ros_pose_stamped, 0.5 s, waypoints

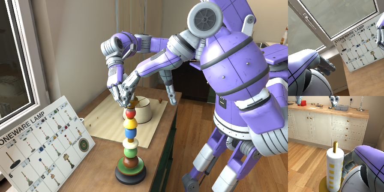R 482 1 369, -40 29 -87, 59 81 0, 58, tips 15 10 124, 24 83 126, 7 84 125, -10 40 66. L 493 229 482, 1 0 -100, -91 42 -1, 96, tips 15 12 123, 21 -106 124, 4 -106 125, -13 -107 122. Base. Camera 675 669 722, -31 -84 -44, -94 34 3
right_pose: {position: {x: 0.4819, y: 0.0013, z: 0.3692}, orientation: {x: -0.298, y: -0.919, z: -0.077, w: 0.245}}
right_gripper: {position: 0.0582}
right_thumb: {thumb_x: 0.0148, thumb_y: 0.0101, thumb_z: 0.1245}
right_index: {index_x: 0.0236, index_y: 0.0830, index_z: 0.1256}
right_middle: {middle_x: 0.0065, middle_y: 0.0835, middle_z: 0.1254}
right_ring: {ring_x: -0.0099, ring_y: 0.0404, ring_z: 0.0658}
left_pose: {position: {x: 0.4929, y: 0.2290, z: 0.4823}, orientation: {x: -0.539, y: 0.842, z: -0.002, w: 0.002}}
left_gripper: {position: 0.0960}
left_thumb: {thumb_x: 0.0151, thumb_y: 0.0120, thumb_z: 0.1231}
left_index: {index_x: 0.0211, index_y: -0.1057, index_z: 0.1242}
left_middle: {middle_x: 0.0040, middle_y: -0.1062, middle_z: 0.1253}
left_ring: {ring_x: -0.0125, ring_y: -0.1069, ring_z: 0.1215}
base: {forward: 0.0000, left: 0.0000, turn_left: 0.000}

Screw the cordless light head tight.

right_pose: {position: {x: 0.4812, y: 0.0042, z: 0.3689}, orientation: {x: 0.098, y: -0.961, z: 0.026, w: 0.256}}
right_gripper: {position: 0.0579}
right_thumb: {thumb_x: 0.0150, thumb_y: 0.0102, thumb_z: 0.1245}
right_index: {index_x: 0.0236, index_y: 0.0831, index_z: 0.1256}
right_middle: {middle_x: 0.0066, middle_y: 0.0836, middle_z: 0.1254}
right_ring: {ring_x: -0.0099, ring_y: 0.0404, ring_z: 0.0659}
left_pose: {position: {x: 0.4931, y: 0.2296, z: 0.4817}, orientation: {x: -0.539, y: 0.843, z: -0.002, w: 0.001}}
